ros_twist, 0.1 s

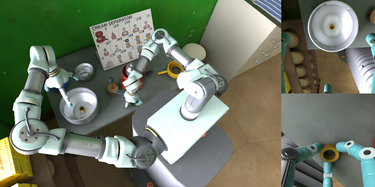R 346 13 15, 0 0 -100, 18 -98 0, 33, tips 0 -21 147, 22 13 146, -24 13 146. L 492 298 301, 0 0 -100, 27 -96 0, 142, tips 0 82 147, 72 -41 147, -71 -41 147. Base. Camera -47 325 1055, 35 -33 -88, -65 -76 3

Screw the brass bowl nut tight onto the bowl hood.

right_twist: {linear: {x: 0.000, y: 0.000, z: 0.000}, angular: {x: 0.00, y: 0.00, z: 0.00}}
right_gripper: {position: 0.016}
right_thumb: {thumb_x: 0.000, thumb_y: 0.000, thumb_z: 0.000}
right_index: {index_x: 0.000, index_y: 0.000, index_z: 0.000}
right_middle: {middle_x: 0.000, middle_y: 0.000, middle_z: 0.000}
left_twist: {linear: {x: 0.000, y: 0.000, z: 0.000}, angular: {x: 0.00, y: 0.00, z: 0.00}}
left_gripper: {position: 0.142}
left_thumb: {thumb_x: 0.000, thumb_y: 0.000, thumb_z: 0.000}
left_index: {index_x: 0.000, index_y: 0.000, index_z: 0.000}
left_middle: {middle_x: 0.000, middle_y: 0.000, middle_z: 0.000}
cmd_vel: {linear: {x: 0.000, y: 0.000}, angular: {z: 0.00}}
